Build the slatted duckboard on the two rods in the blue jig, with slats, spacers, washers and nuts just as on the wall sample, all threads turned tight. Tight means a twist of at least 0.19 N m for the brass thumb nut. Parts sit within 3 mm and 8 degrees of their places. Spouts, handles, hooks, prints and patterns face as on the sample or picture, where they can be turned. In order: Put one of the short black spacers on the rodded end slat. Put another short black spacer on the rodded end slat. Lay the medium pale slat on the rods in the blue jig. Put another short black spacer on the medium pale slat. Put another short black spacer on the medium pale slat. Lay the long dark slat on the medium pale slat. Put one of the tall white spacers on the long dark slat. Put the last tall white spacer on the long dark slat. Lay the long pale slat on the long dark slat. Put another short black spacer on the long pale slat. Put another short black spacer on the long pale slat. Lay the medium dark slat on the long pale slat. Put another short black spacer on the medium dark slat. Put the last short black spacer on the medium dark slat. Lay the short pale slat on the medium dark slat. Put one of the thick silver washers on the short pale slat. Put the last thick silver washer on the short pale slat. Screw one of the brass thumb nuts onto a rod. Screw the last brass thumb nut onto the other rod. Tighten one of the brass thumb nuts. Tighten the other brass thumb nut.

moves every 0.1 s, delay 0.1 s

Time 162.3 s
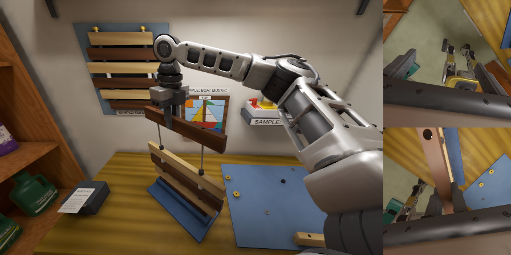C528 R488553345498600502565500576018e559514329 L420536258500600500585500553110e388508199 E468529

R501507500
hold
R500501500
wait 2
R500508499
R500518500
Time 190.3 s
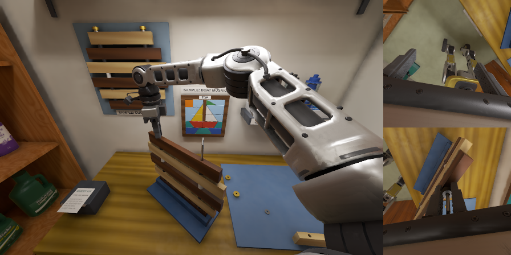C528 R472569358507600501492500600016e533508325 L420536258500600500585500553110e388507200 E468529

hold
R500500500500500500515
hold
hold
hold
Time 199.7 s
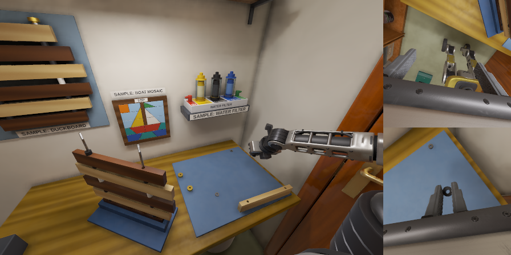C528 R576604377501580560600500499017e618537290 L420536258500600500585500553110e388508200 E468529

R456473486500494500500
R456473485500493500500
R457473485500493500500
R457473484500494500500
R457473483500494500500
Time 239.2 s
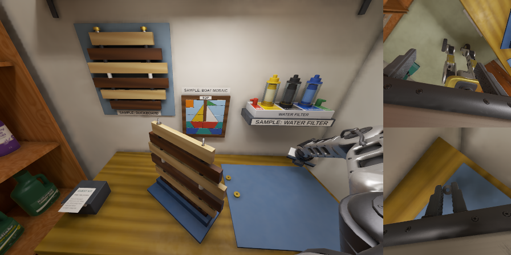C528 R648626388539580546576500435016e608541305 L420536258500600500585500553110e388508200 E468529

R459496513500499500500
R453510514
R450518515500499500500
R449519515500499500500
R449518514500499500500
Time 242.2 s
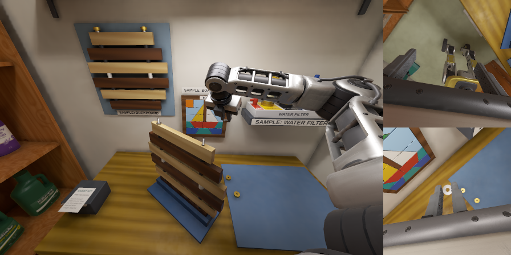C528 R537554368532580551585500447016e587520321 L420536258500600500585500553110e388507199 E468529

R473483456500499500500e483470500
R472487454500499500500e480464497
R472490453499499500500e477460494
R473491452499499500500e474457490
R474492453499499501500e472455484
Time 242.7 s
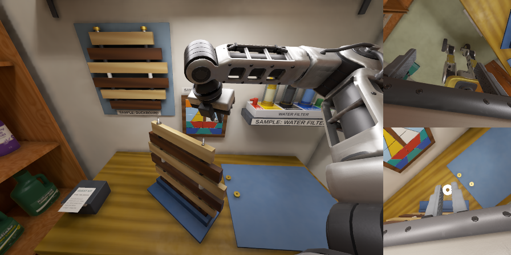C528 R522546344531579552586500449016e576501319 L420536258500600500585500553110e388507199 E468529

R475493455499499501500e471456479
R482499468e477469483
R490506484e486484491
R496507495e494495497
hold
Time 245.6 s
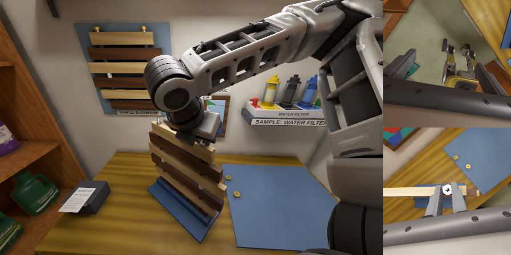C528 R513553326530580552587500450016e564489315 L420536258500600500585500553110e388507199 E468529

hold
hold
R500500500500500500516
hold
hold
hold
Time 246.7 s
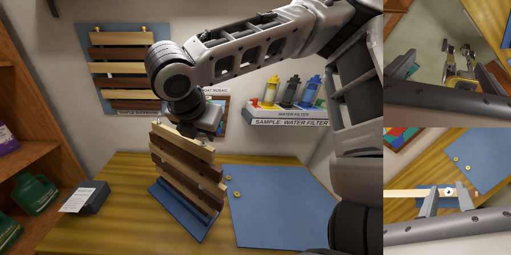C528 R515546327530580552587500450032e569488313 L420536258500600500585500553110e388507199 E468529

R533500518497495500500e544520497
R533517522494492499500
R524526522492488499500
R516530521491485500500
R513531520490485500500
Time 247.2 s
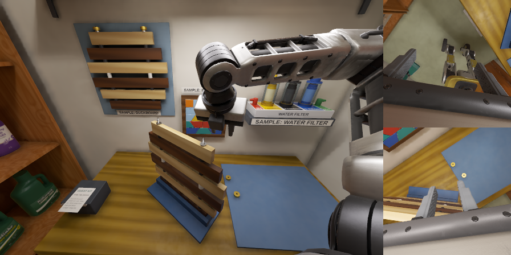C528 R529554338521586547594495467038e590504313 L420536258500600500585500553110e388507199 E468529

R513531520490485500500
R513530520490485500500
R514530520490485500500e518535497
R514530520490485500500e516533496
R515531520491485500500e512527495
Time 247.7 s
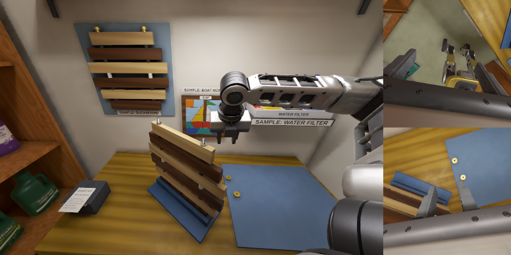C528 R536571349510594533600491495038e601522312 L420536258500600500585500553110e388507199 E468529

R514532519491485500500e510521495
R514534519490485500500
R514537519490485500500
R514541519491485500500
R514544518491486500500
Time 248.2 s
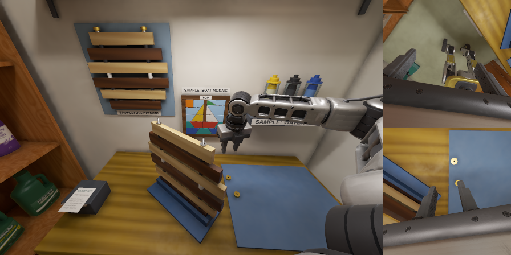C528 R544591359503598517597493524038e603530311 L420536258500600500585500553110e388507199 E468529

R513545517492487500500
R512547515493488500500e490509511
R510548513493489500500
R510549512493489500500
R508548511495491500500
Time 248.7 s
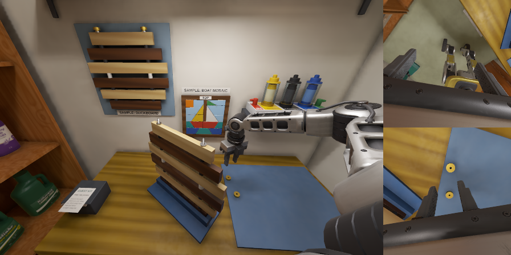C528 R550616367500600503589499545038e596534317 L420536258500600500585500553110e388507199 E468529

R505548507497495500500
R502541503
R501529501
R500516500
hold
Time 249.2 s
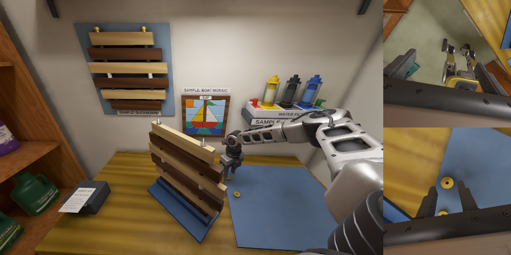C528 R552635369500600500587500549038e589540322 L420536258500600500585500553110e388507199 E468529

hold
hold
R500500500
R500501500
R500508500
R500514500
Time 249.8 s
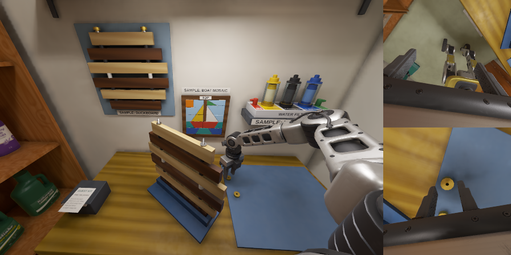C528 R552637369500600500587500549038e588541322 L420536258500600500585500553110e388507199 E468529

R500515500
R500512500
R500507500
hold
hold
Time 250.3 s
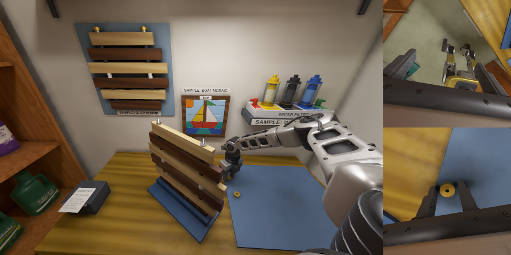C528 R552642369500600500587500549038e586543323 L420536258500600500585500553110e388507199 E468529

R500500500500500500461
hold
hold
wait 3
R501491500
R500481500
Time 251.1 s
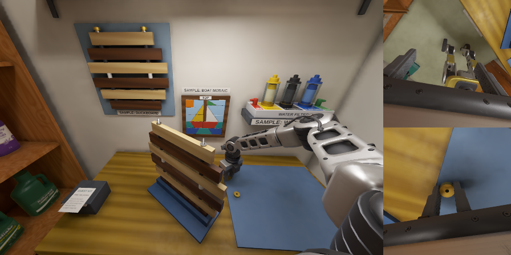C528 R552641369500600500587500549024e587543323 L420536258500600500585500553110e388507199 E468529

R499466500
R498454500500499500500
R492449498500496500500
R483451497500493500500
R473455496499489500500
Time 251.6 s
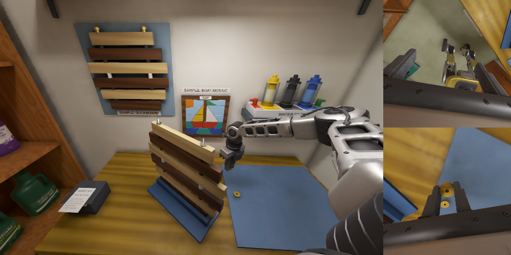C528 R548618369500600501584500554024e594536319 L420536258500600500585500553110e388507199 E468529

R466459496499486500500
R462461495500485500500
R462461495500484500500e482484510
R462461494500484500500
R462461495500484500500
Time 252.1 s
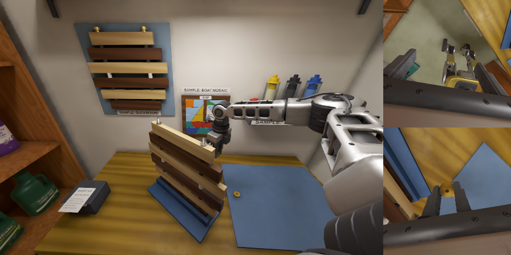C528 R529595366500600500566500575024e586528323 L420536258500600500585500553110e388507199 E468529

R462462495500485500500
R463462495500485500500
R463461495500484500500
R462461495499484500500
R462461494500485500500e468480505
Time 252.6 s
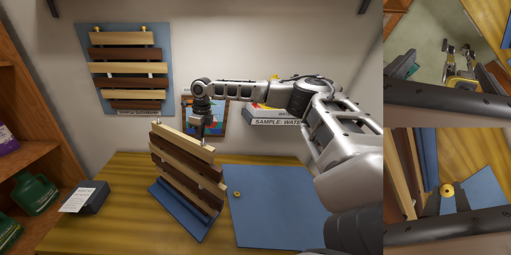C528 R508574363500600500541500591024e571521328 L420536258500600500585500553110e388507199 E468529

R462461494500485500500e467480503
R463461495500485500500e465481501
R463462495500484500500e463481499
R463461495500484500500
R462461495500485500500
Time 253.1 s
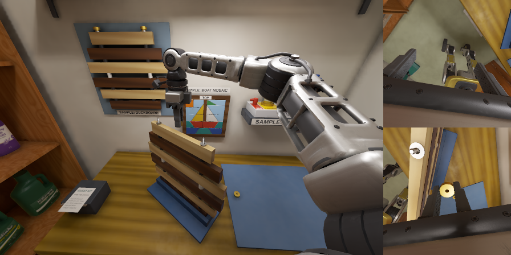C528 R488554360500600500513500599024e552510328 L420536258500600500585500553110e388507199 E468529

R463462495500485501500
R466466495500486501500
R477481496501491500500
R489497498501495500500
R497503501
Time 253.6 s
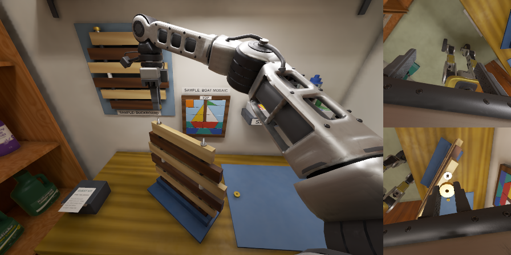C528 R474541358500600500493500600024e535506325 L420536258500600500585500553110e388507200 E468529

hold
hold
hold
R500505500
R501511500
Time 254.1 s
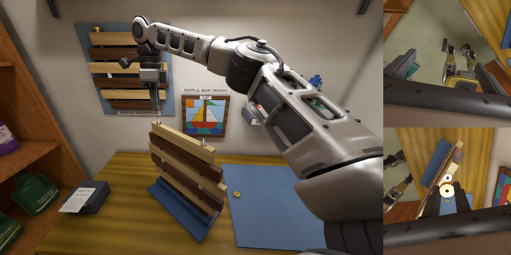C528 R473542358500600500492500600024e535506325 L420536258500600500585500553110e388507199 E468529

R501516501
R500517501
R500513500
R500509500
R500506500
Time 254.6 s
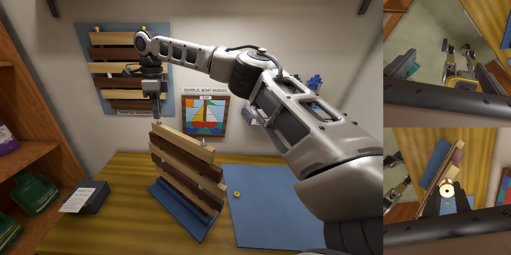C528 R474549358500600500492500600024e537510327 L420536258500600500585500553110e388507199 E468529

R500504500
R500502500
hold
hold
R500503500e500497499
R500505500
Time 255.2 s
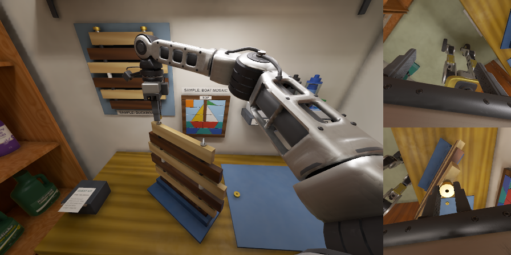C528 R473550358500600500492500600024e537510327 L420536258500600500585500553110e388507199 E468529

R500506499
R500506500
R500504500
hold
hold
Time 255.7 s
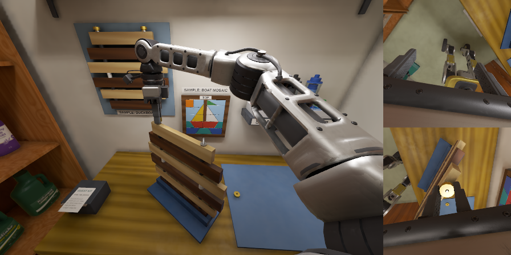C528 R473553358500600500492500600024e538510327 L420536258500600500585500553110e388507199 E468529

R501501500500500500515
hold
hold
hold
R500495500
R500487500
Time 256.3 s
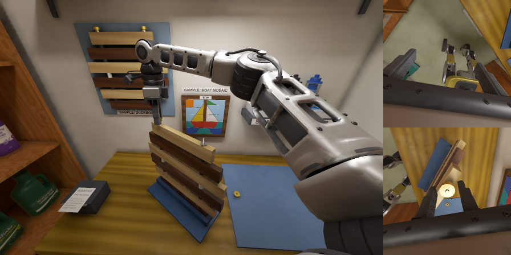C528 R474553358500600500492500600039e538510327 L420536258500600500585500553110e388507199 E468529

R508482500
R522482502
R529489502500497500500
R524499499500491500500
R513509496500485499500
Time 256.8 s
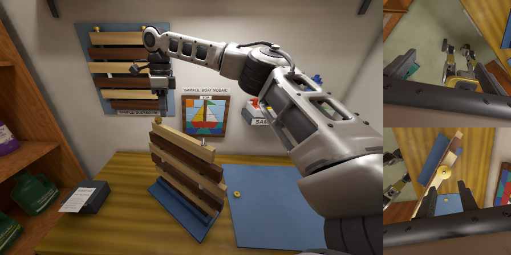C528 R482546359500600500489500599039e546508327 L420536258500600500585500553110e388507199 E468529

R501515495500482499500
R496513495499486500500
R497506498499493500500
hold
hold
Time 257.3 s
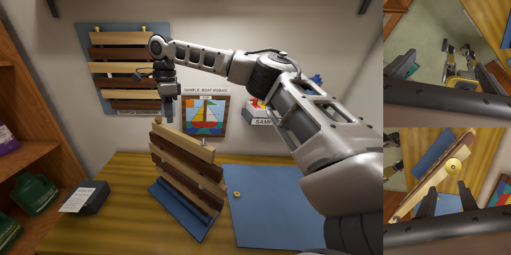C528 R483550357500600500467500594039e548511328 L420536258500600500585500553110e388507199 E468529

hold
B500500497
B500500487
B500500474
L501500501 B500500461
R502501500 B500500449
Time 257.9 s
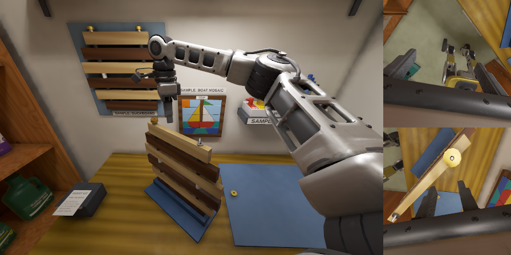C528 R483550357500600500467500595039e550511328 L420536258500600500585500553110e388507202 E468529

Re503495498 B500500439
R501500500 B500500431
R501499500 B500500427
L500500501 B500500425
B500500425
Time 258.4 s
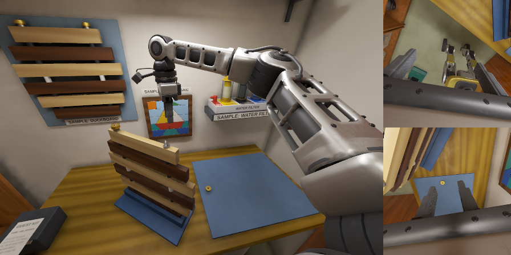C528 R484551357500600500467500595039e552509327 L420536259500600500585500553110e387507203 E468529

B500500428
B500500434
B500500442
L500500499 B500500452
R499500500 B500500464
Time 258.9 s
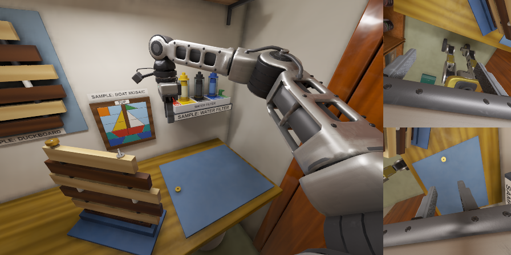C528 R484551357500600500467500595039e550509327 L420536259500600500585500553110e387507202 E468529

B500500478
R498500499 L499500499 B500500491
R498500499
hold
hold
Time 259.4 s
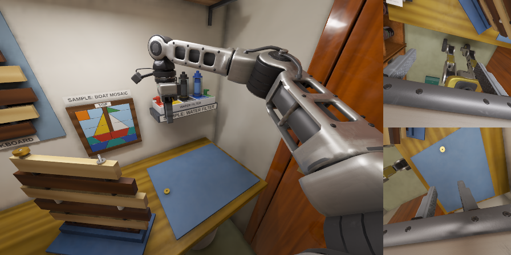C528 R483551357500600500467500595039e548509328 L420536259500600500585500553110e388507200 E468529

hold
R497520498500493500500
R495541495500486500500
R494552494500483500500
R494553495500483500500e501521506
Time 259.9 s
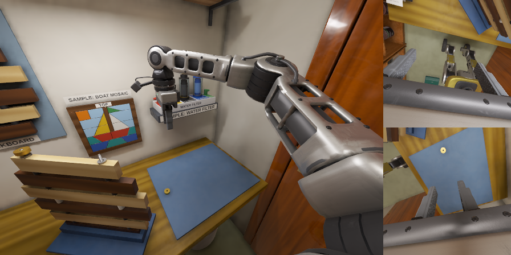C528 R482562355500600500455501589039e549516330 L420536259500600500585500553110e388507200 E468529

R494554494500483500500e499520505
R494554494500483500500e499522504
R495554495500483500500e496524504
R494554495500483501500e495523503
R494553494500484501500
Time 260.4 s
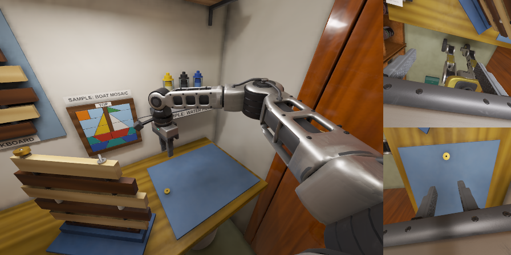C528 R479591352501600500429501571039e547528332 L420536259500600500585500553110e388507199 E468529

R494553494500484500500
R495554495500484500500
R495554496500484500500
R497553497501489500500e489525497
R498550498501494500500e489523496
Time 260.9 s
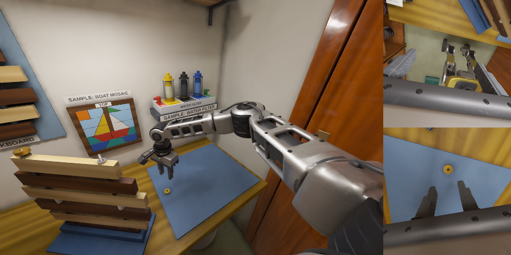C528 R476621349501600499412501547039e541543332 L420536259500600500585500553110e388507199 E468529

R499538499500497501500e491519497
R500525500
R500511500
hold
hold
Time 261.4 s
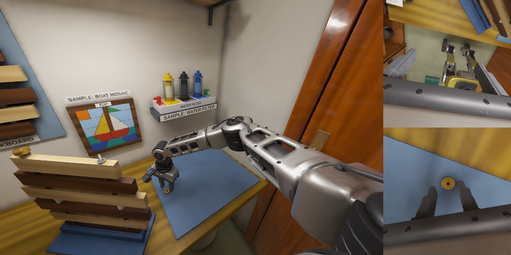C528 R476635349500600500410500543039e538549331 L420536259500600500585500553110e388507200 E468529

hold
hold
R499507501
R498514501
R499516500
R499512500
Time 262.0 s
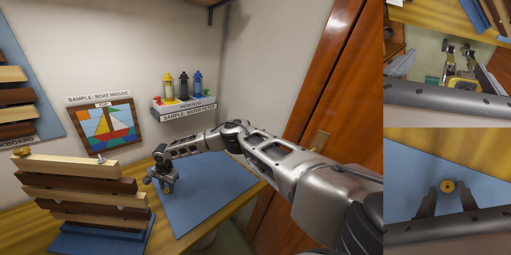C528 R475640349500600499410500543039e537552330 L420536259500600500585500553110e388507200 E468529

R500506500
R500502500
hold
R500500500501500500460
R500500500
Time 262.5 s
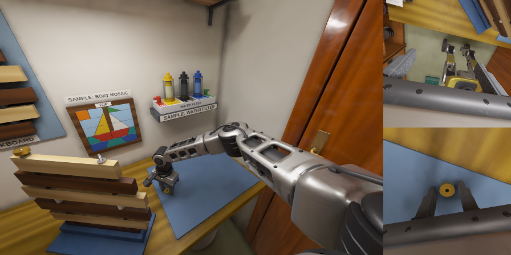C528 R475641349500600500410500543039e536553330 L420536259500600500585500553110e388507200 E468529

hold
hold
hold
hold
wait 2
R500492500 L497501507500495500460
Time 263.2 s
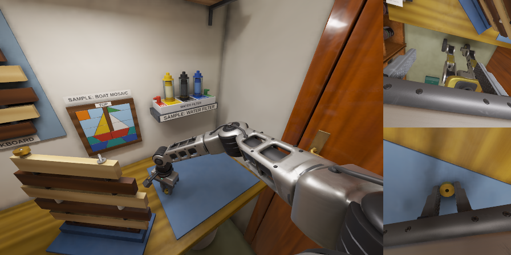C528 R475641349500600500410500543026e536553330 L420536259500600500585500553110e388507200 E468529

R500483500 L495502515500489500460
R500469500 L493503521500484500460
R499457499e509474505 L492503524500482500469
R497450497e506471505 L491503525500481500500
R495450492499500499500e504474503 L491504525500481500500
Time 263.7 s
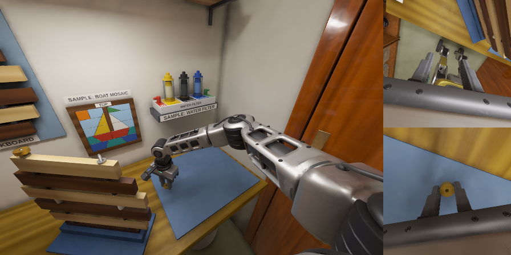C528 R475627349499600501410499543026e540543332 L416537268500600500569500572039e389506207 E468529

R492453486e502476502 L491504525500481500500
R488453481500499500500 L492503526501481500500
R487455477500498500500 L491503525501481501500
R486455477 L491503525500481501500
R486456478499499500500 L491503525500481500500
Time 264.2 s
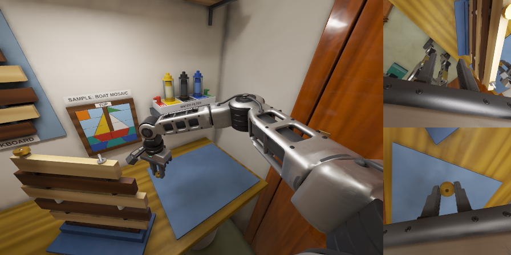C528 R470601340500600501409500542026e540530332 L411539282500600500539500592039e392504217 E468529

R487456478499499500500e491476496 L491503525500481500500e508495518
R487456477500498500500e488474494 L491504525500481500500
R486456477 L492503525501481500500
R486456477499499500500 L492504525501481500500
R487455478499499500500 L491503526500481501500
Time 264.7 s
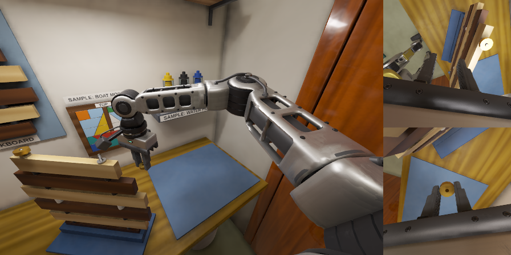C528 R462577328500600500408500540026e534518329 L407540295501600500504500600039e396503227 E468529

R487455478 L491503526500481501500
R487456478500499500500e484476488 L492503525501481500500
R486456478500498500500e484475486 L491504525501481500500
R486456477e483477484 L491506524500482500500
R487458478500499500500e483480483 L494510517500487500500
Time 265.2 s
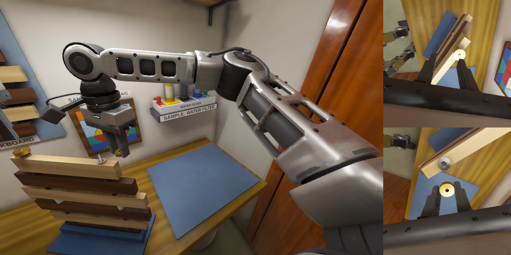C528 R455553316500600500407500537026e526506322 L402543309500600500468501595039e403504240 E468529

R488462481500499500500e484482484 L497512509500493501500
R492478486500499500500 L499508503
R496496493 L500503501
hold
hold
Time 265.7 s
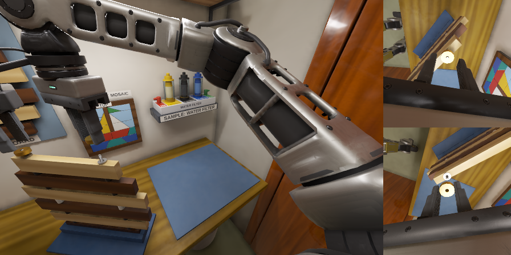C528 R451541308500600500407500536026e521502318 L401547313500600499459501591039e404506243 E468529

hold
hold
hold
R500505500 L500503500
R500510499 L500507500
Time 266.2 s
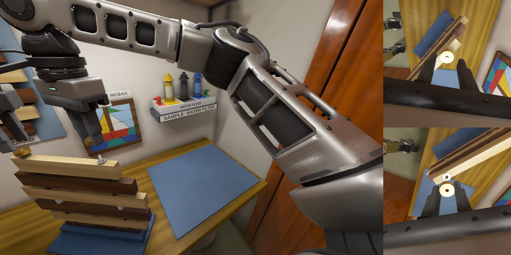C528 R451542308500600500407500536026e521502318 L401547313500600499459500591039e404506242 E468529

R500515499 L500511500
R500517500 L501512499
R500514500 L501511499
R501509500 L500508500
R501506500 L500505500
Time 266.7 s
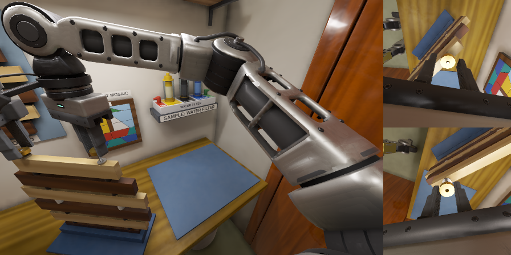C528 R451549308500600500407500536026e522505320 L401553313500600499459500591039e402508242 E468529

R500504500
hold
hold
R500500500
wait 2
R500502500
R500505500
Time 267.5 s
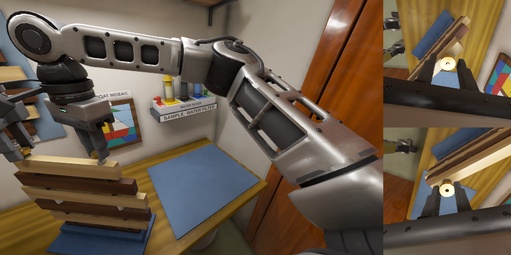C528 R451550308500600500407500536026e522506320 L401553313500600499459500591039e402508241 E468529

R500507500
R500506500
R500504500
hold
hold
